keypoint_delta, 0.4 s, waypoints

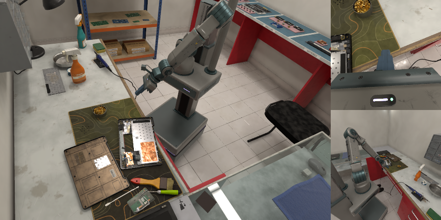R -65 775 891, -64 76 -10, -15 1 99, 0. Base. Camera 1615, 8 71 70, 99 -12 0

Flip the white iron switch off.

R595545468509496467500496465 B500500500
